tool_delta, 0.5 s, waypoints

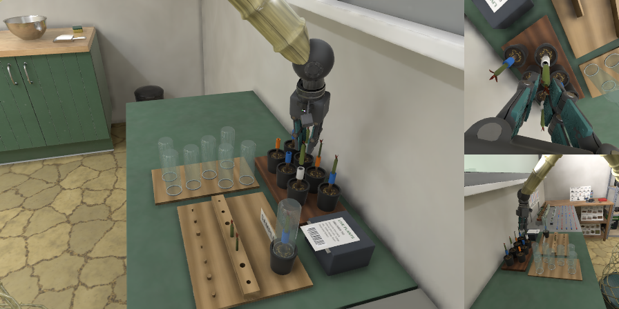R 198 433 720, 11 98 19, -85 0 52, 20. Base. Camera 644, 1 55 83, 100 -1 0

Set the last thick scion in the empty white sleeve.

R502499513500499501499 B500500500
